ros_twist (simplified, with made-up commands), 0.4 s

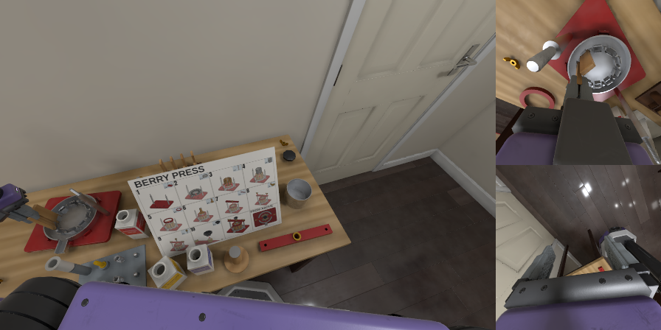R 450 -670 354, 0 0 -100, -100 6 0, 94. L 284 695 131, 0 0 -100, 76 -65 0, 8. Base. Head 6 54. Camera 123 7 722, 58 6 -81, 10 -100 0

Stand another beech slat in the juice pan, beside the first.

right_twist: {linear: {x: 0.000, y: 0.000, z: 0.000}, angular: {x: 0.00, y: 0.00, z: 0.00}}
right_gripper: {position: 0.094}
left_twist: {linear: {x: 0.000, y: 0.000, z: -0.025}, angular: {x: 0.00, y: 0.00, z: 0.00}}
left_gripper: {position: 0.000}
cmd_vel: {linear: {x: 0.000, y: 0.000}, angular: {z: 0.000}}
head: {pan: 0.00, tilt: 0.00}
